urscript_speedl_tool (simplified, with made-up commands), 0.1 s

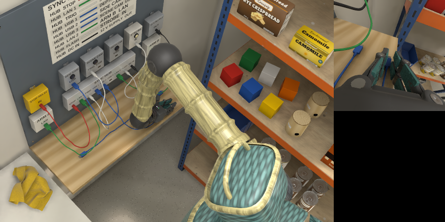R 189 1664 1169, 61 44 66, 73 0 -68, 16. Base. Camera 1696, 9 82 56, 99 -11 0

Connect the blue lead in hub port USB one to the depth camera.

speedl(in_tool([0.078, -0.015, -0.068, 0.26, 0.10, -0.09]), a=5)
rq_move(255)
set_base([0.000, 0.000, 0.00])
